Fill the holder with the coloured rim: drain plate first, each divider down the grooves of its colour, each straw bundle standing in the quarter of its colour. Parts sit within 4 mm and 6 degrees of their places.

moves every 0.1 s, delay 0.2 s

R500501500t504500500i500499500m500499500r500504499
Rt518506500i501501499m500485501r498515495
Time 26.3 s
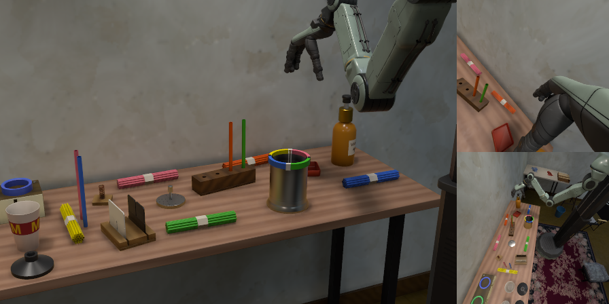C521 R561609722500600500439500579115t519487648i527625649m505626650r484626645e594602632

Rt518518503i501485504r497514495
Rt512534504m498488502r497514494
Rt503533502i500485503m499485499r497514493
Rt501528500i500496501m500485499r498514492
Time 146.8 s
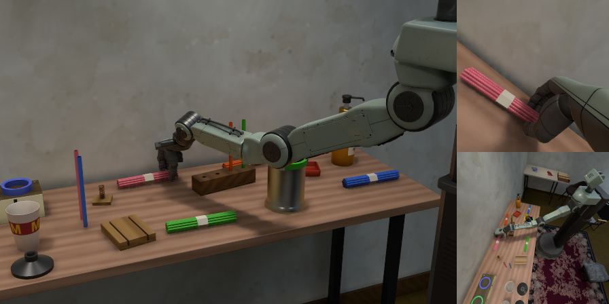C521 R452692717495599513459486590028t519532648i531579650m508580650r487545571e536638627

R510481493507492500500
R513480492508491499500
R516479490509491499500
R518478489509491499500
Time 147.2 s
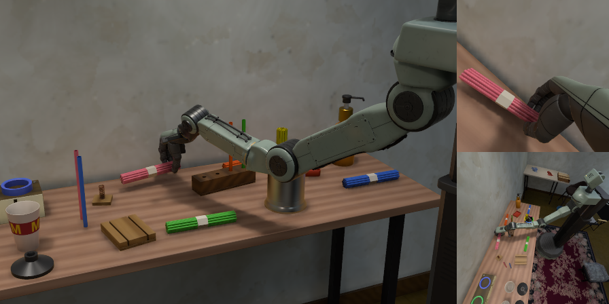C521 R455682715493597522450477583028t519532648i531579650m509580650r487545571e543651622

R521476487509490499500
R524474486510488499500
R527473485511487499500
R530471484512487499500
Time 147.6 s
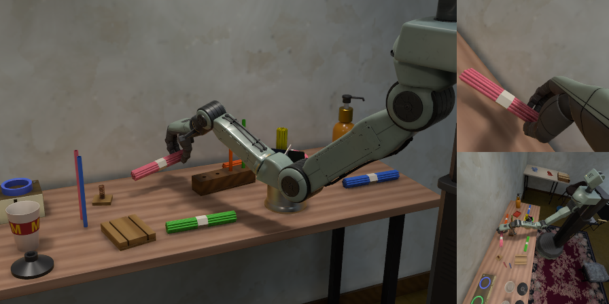C521 R464671710490593535437467570028t519532648i531579650m509580650r487545571e552663617

R532469482512487498500
R533469482512487498500
R533470482512486499500
R533470483513486499500
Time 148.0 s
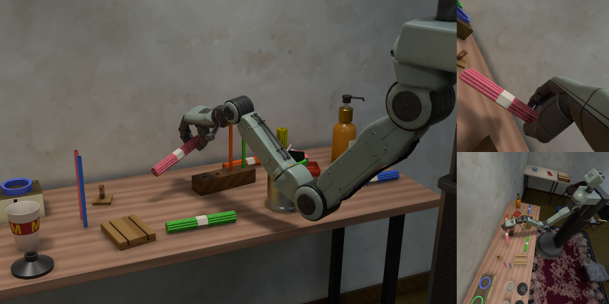C521 R475659704484586548426458552028t519532648i531579650m509580650r487545571e560670613

R534470483513487498500
R534471483513487498500
R534473484513487499500
R535474485513487499500
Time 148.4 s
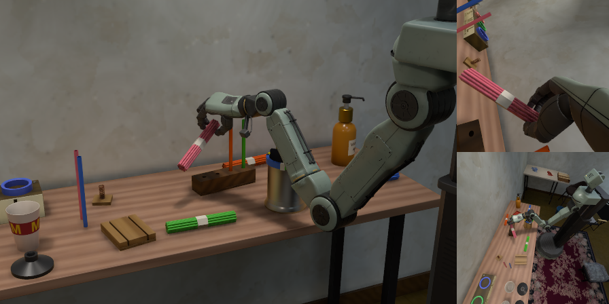C521 R492643695473574562416451522028t519532648i531579650m509580650r487545571e572677610

R536475485513487499500
R537476485513487499500
R539477485512487498500
R540477485512487498500
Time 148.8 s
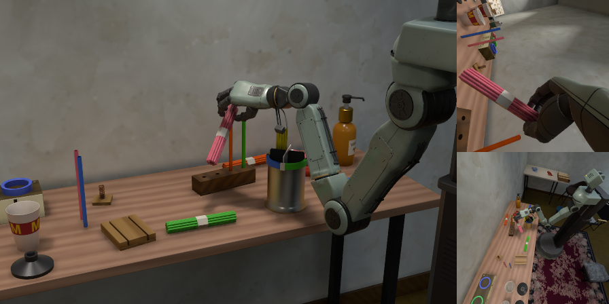C521 R507630688461560570413451494028t519532648i531579650m509580650r487545571e582680611

R539478485513487498500
R539479485513487498500
R539480485513487498500
R538481486513487497500
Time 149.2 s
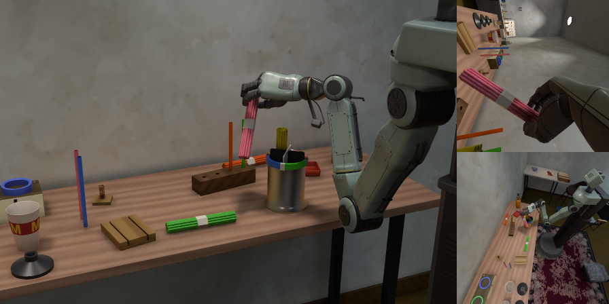C521 R522620681450548572415456471028t519532648i531579650m509580650r487545571e589679614

R535483489513487498500
R532485491514487499500
R528488493514488499500
R525490495514489499500
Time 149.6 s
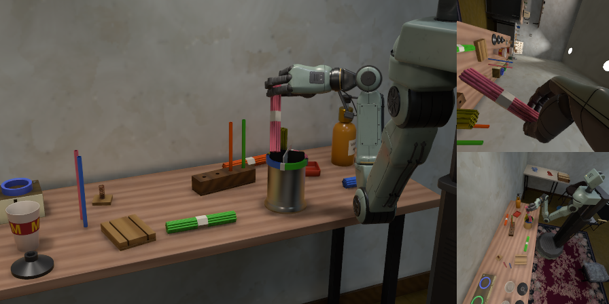C521 R538611674437535570422468446028t519532648i531579650m509580650r487545571e600677621

R521494498515489500500
R517498500515489501500
R512502502515490502500
R509505503514491503500
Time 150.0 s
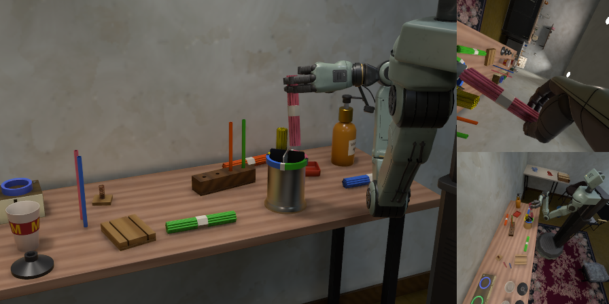C521 R548606670426520564433483428028t519532648i531579650m509580650r487545571e608675624

R505507503511494502500
R502508502508496501500
hold
R500503500
